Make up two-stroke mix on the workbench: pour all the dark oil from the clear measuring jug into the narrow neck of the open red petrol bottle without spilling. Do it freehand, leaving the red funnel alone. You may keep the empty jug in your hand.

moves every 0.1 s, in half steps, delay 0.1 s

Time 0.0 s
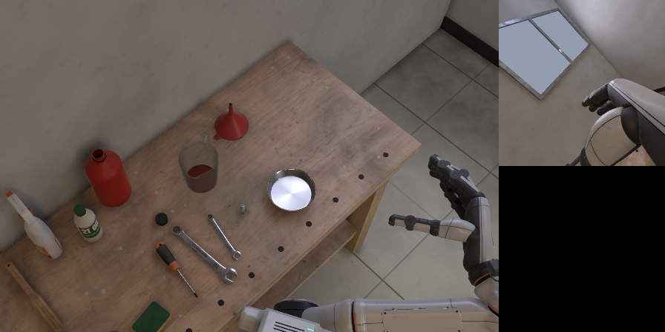C560 R583775393421516559560498580136t521485675i530648677m506649678r482650673l460647646e523815335

hold
R498506512498496499500t500504501i500495501m500495500r500495500l500497502
R496514528492492500500
R493524550487486500500t500504501m500496500
R488538574482480498500
R480546586480480498500
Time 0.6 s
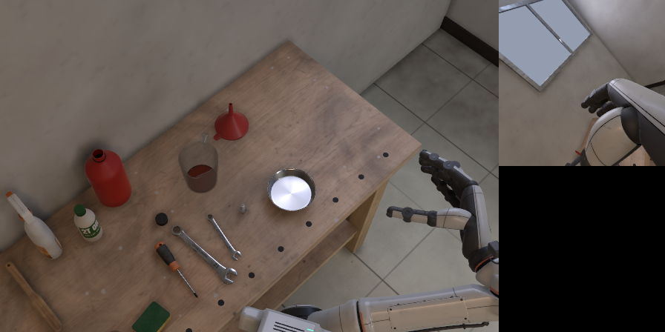C560 R582779400416520551552503585134t521489676i530643678m506644678r482645673l460644648e526815331

R472552590480484496500
R467552586480488496500
R462552582481492494500
R459556579483496493500
R454556576483498493500
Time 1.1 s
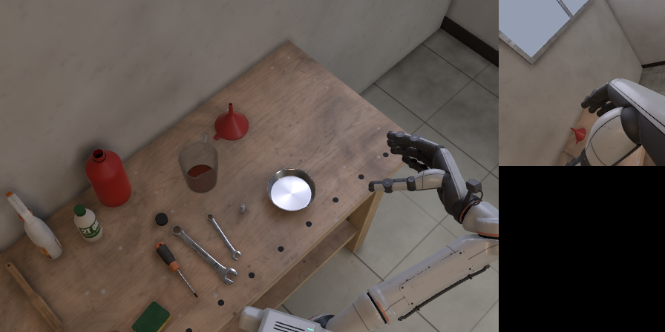C560 R573794423411531532539518590133t521490677i530643678m506644678r482645673l460644648e535813325

R451556571485502493500
R448556568488504492500
R443558564488504490500
R439560561488506490500
R436562558490508491500
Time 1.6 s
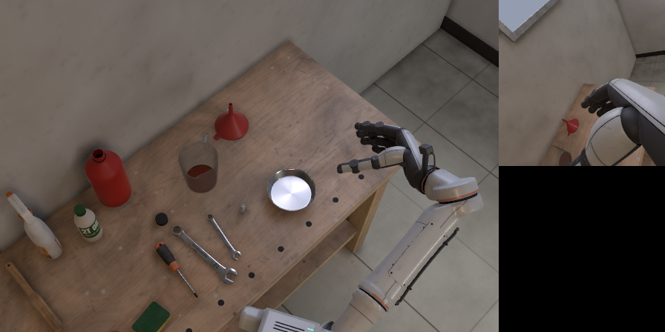C560 R560809440412540526538526588133t521490677i530643678m506644678r482645673l460644648e539813320

R435562553493508489500
R435562549495508490500
R431564546497510491500
R433564540499510491500
R434564536499510489500
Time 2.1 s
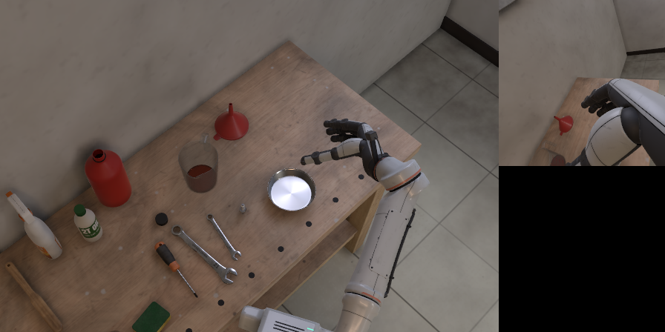C560 R541828456418550528546529584133t521490677i530643678m506644678r482645673l460644648e543813314

R433564534501510490500
R434564532504508493500
R435564528506508494500
R435566526506508494500
R435564522508508494500
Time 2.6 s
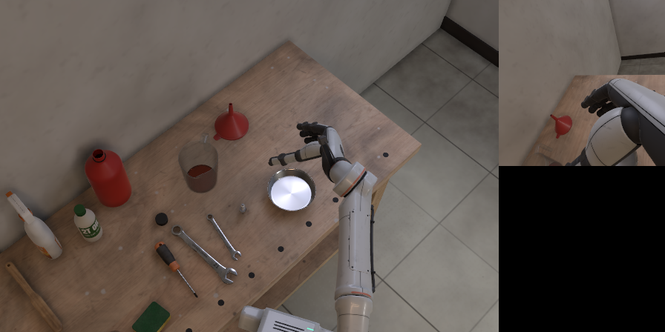C560 R523846465424555535554523581133t521490677i530643678m506644678r482645673l460644648e549814311

R439564521509506497500
R442562518513504498500
R445562516513504498500
R443560514515502498500
R446556513516500501500
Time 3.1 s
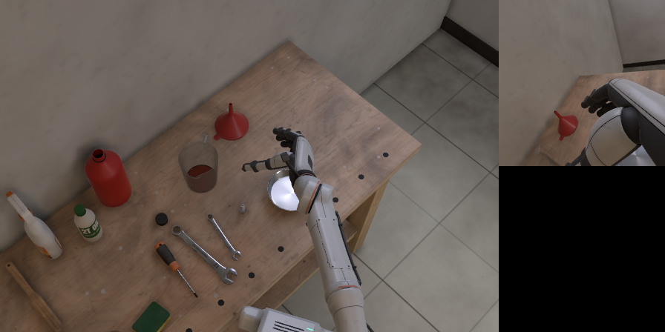C560 R506863471428554543557513581133t521490677i530643678m506644678r482645673l460644648e554813314

R447558509516498503500
R448558505514496502500
R449560501513494504500
R450562499510492507500
R453564498508490509500
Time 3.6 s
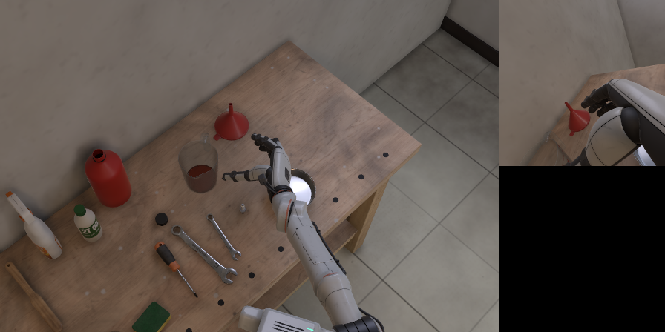C560 R492879474425546547554502584133t521490677i530643678m506644678r482645673l460644648e554811324

R453564496508488509500
R461556496508488509500
R468548496506488508500
R478536497504492508500
R486524498503494505500
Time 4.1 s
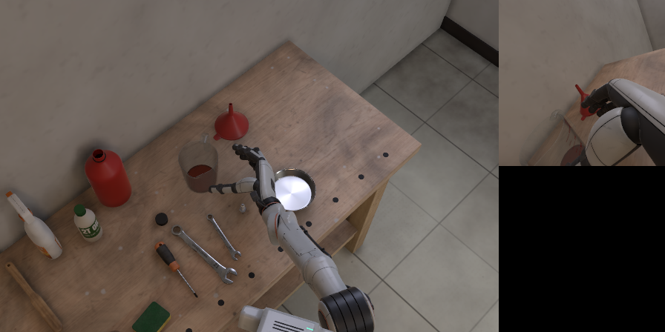C560 R480892473418538542545500589133t521490677i530643678m506644678r482645673l460644648e549811339

R492514498501496503500
hold
hold
hold
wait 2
R503496497
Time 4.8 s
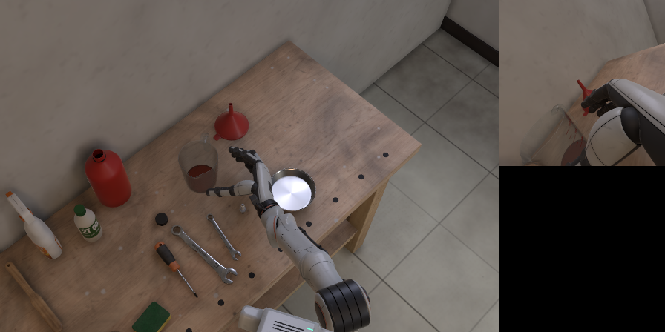C560 R478896473415536540542500591133t521490677i530643678m506644678r482645673l460644648e547812343

hold
R503498499
hold
hold
R493502502
R481506507
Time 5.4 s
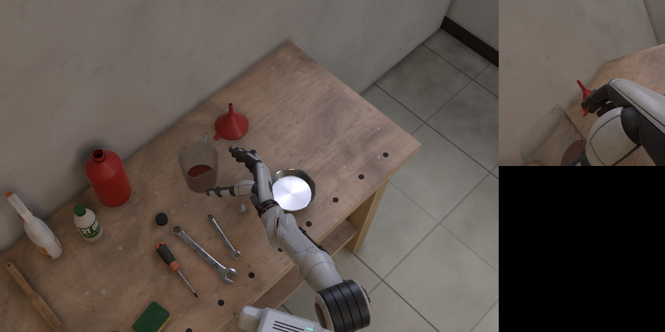C560 R478896473415536540542500591133t521490677i530643678m506644678r482645673l460644648e547812343

R467510511500498500500
R458512514
R455512517
R456510520
R461506517
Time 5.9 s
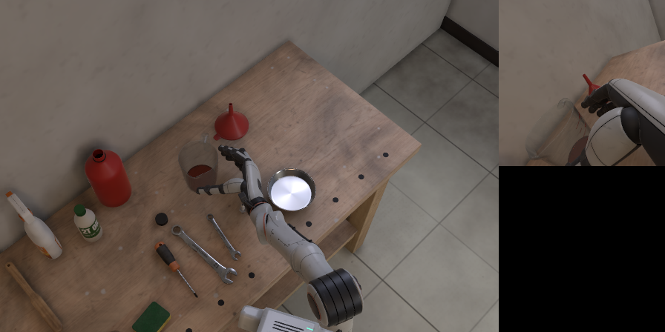C560 R469899476415536539541500591133t521490677i530643678m506644678r482645673l460644648e543813350

R469502511
R479500508
R486500506
R493500502
R500498500
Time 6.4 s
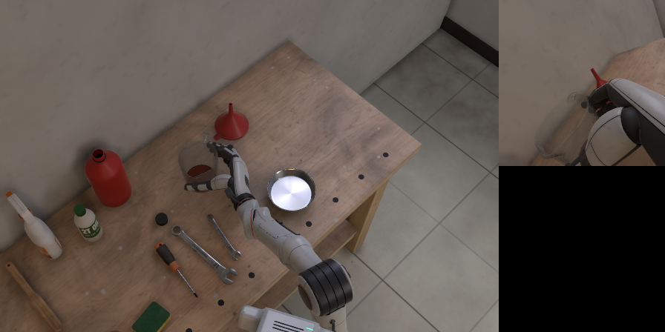C560 R460900480415536539541499591133t521489677i530643678m506644678r482645673l460644648e539815355

hold
hold
Ri500497500m500497500r500497500
Ri500495500m500495500r500495500l500498501
Ri500495500m500495500r500495500
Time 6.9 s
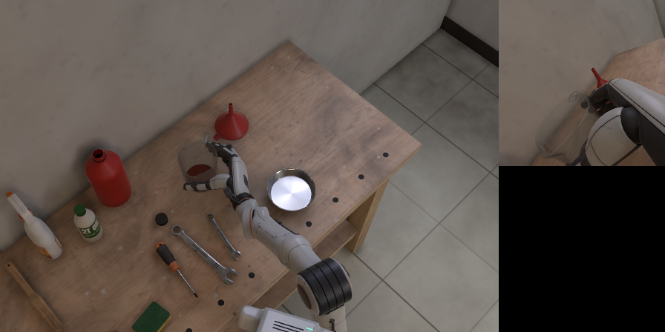C560 R460900480415536539541500591133t521489677i530643678m506644678r482645673l460644648e539815356

Ri500495500m500495500r500495500
Ri500495500m500495500r500495500
Ri500495500m500495500r500495500
Ri500496500m500495500r500495500l500503498
Ri500495500m500495500r500495500
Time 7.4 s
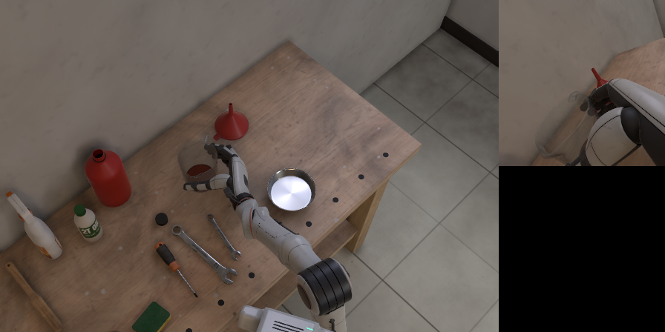C560 R460900480415536539541500591123t521489676i530633678m506634678r482635673l460642648e539815356

Ri500495500m500495500r500495500l500504498
Ri500501500m500495500r500495500
Rm500495500r500495500
Rt500506501i500496500m500499500r500495500
Rt500519504i500489501m500496500
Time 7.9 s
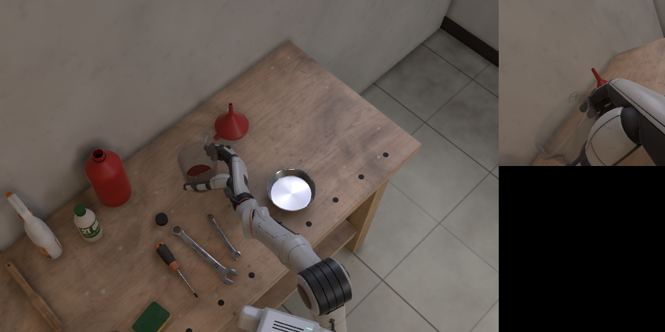C560 R460900480415536539541500591120t521488676i530631678m506628678r482627673l460647646e539815356

Rt501531504i500484500m500493499l500499501
Rt501534504i500483500m500491499r500495500
Ri499482500m500490499
Rt500530503i499481500m500489499
R501490498499502502500t499530503
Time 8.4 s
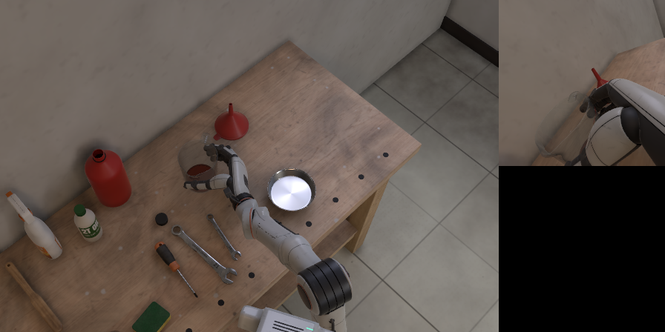C560 R460900480415536539541499591114t522494678i530630678m506629678r482625673l460645647e539815356

R499480497497504501500
R494470500500504500500
R489464501504506499500
R478458504509508499500
R469452505512506495500
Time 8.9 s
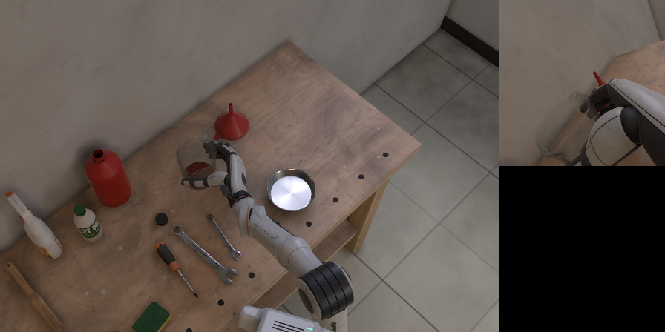C560 R459895481417536542545499589114t521494678i529630678m505628678r482625673l460645647e539814353

R461450505516506495500
R456450505521508494500
R452448506525508493500
R452446506530510492500
R455448505530512491500
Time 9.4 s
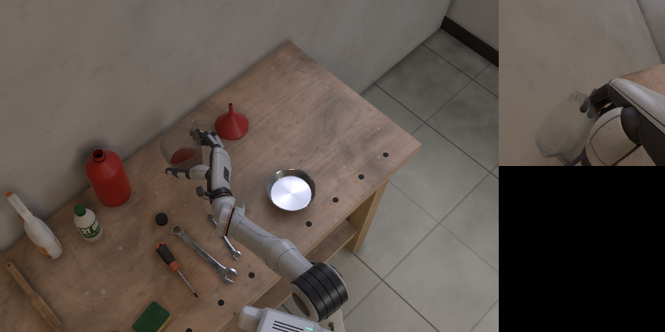C560 R448882483422532554551482584114t521494678i529630678m505628678r482625673l460646647e535815353

R457452503529512488500t499529502i500481500
R458452502529512488500
R461454498529512488500
R461454496529514488500
R461456496529514488500
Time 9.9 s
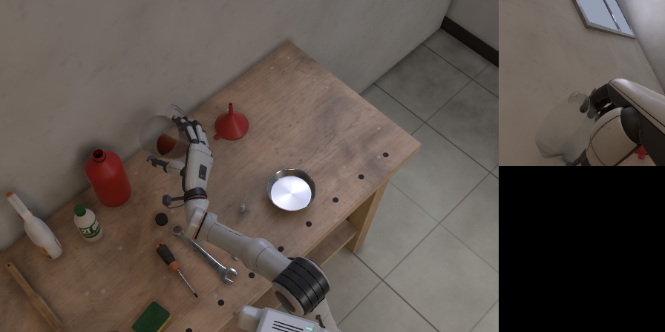C560 R436869485433524570556454569113t521495677i529629678m505628678r482625673l460646647e526818357

R459458496527516487500
R459458496525516487500
R458458493526516485500
R456460493524518484500
R451466495522520484500
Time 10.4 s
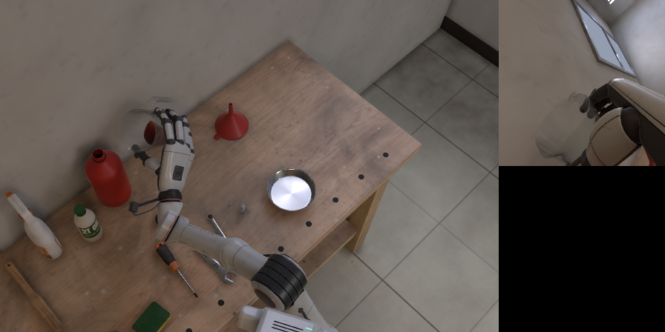C560 R427858485447514583557434548113t521495677i529629678m505628678r482625673l460646647e514824362

R447470496522518484500
R451480497519514485500
R456486499516512488500
R466492500513508492500
R475496499508504494500
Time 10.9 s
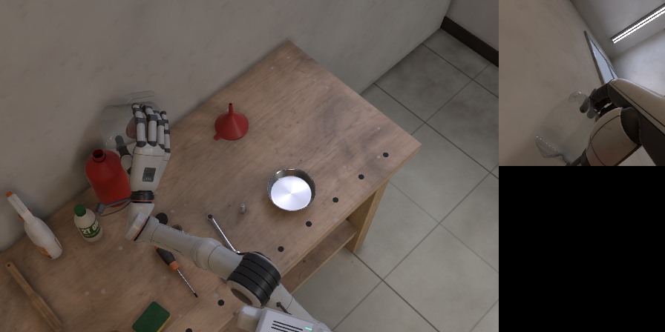C560 R413850485465504594552418523113t521495677i529629678m505628678r482625673l460646647e500835367

R490498499505502497500
Rt498528503r501494500
hold
hold
hold
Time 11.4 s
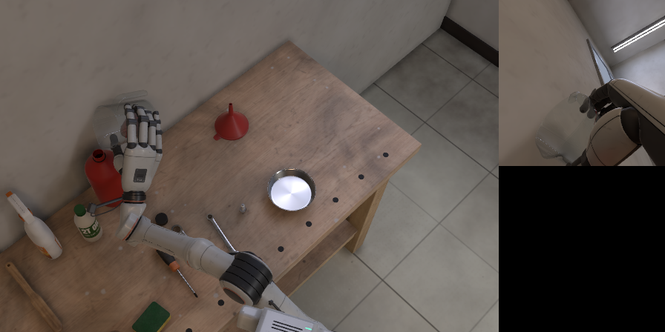C560 R409850485468501595550415518113t520494677i529629678m505628678r482624673l460646647e497839368

hold
hold
hold
hold
hold
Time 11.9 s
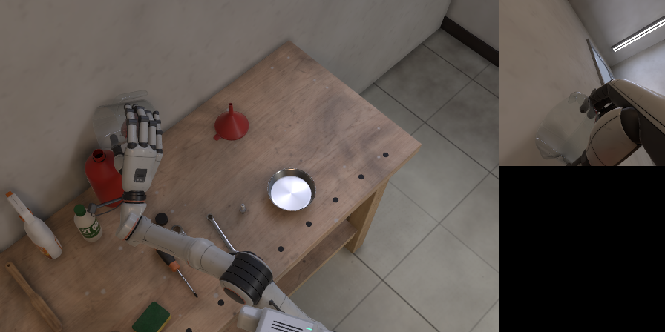C560 R409850485467501595550415518113t520494677i529628678m505628678r482624673l460646647e497839368

Rt500530503r500495500
hold
hold
hold
R499494496503500497500
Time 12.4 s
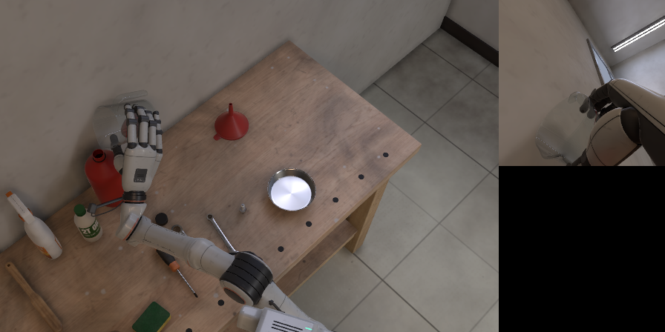C560 R409850485467501595550415518113t520494677i529628678m505628678r482624673l460646647e497839368

R498492493506500494500
R497492489507500492500
R496494486507500490500
R494494486509502490500
R493496487509502490500
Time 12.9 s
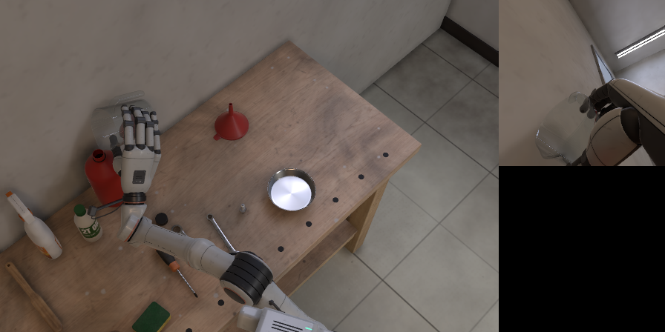C560 R408849483468499595544412514113t520494677i529628678m505628678r482624673l460646647e497839368

R495500490507500492500
R499498491506500494500
R500496494506500494500
R499494496506500494500
R501494496506498495500t501529503
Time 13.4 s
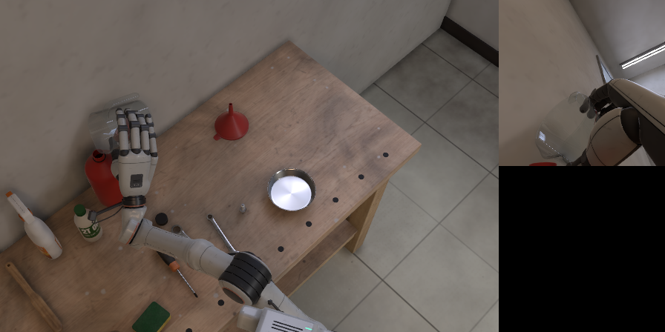C560 R406849481468495595538408508113t520494677i529628678m505628678r482624673l460646647e496840369

R501492496504498495500
R501492496504500495500
hold
R501496496503500497500
R501494496
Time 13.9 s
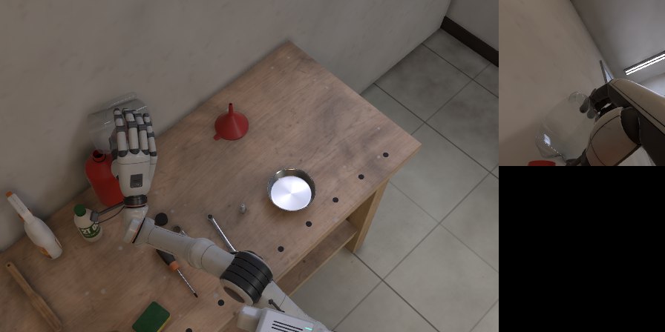C560 R406848481468493594534406505113t521494677i529628678m505627678r482624673l460646647e497839369

R501494496503500499500
R501494496504500499500
R501494498503500497500
R501494498503500497500
R501494496
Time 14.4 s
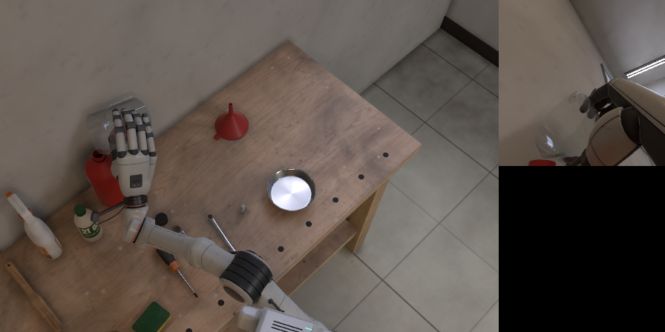C560 R406848480468492594531405502113t521494677i529628678m505627678r482624673l460646647e497839369

R501496496503500499500
R501496496503500497500t499529503
R501494496
R501494496503500499500
R501494496503500499500
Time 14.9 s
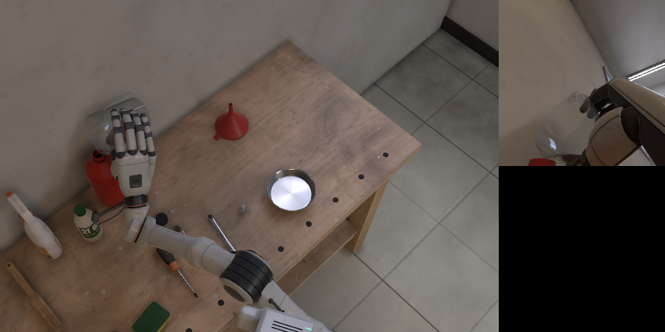C560 R405847480468491594529404500113t521494677i529628678m505627678r482624673l460646647e497839370

R501496498503500497500
hold
R501496496503498499500
R501494496503498497500
R503494497503500497500
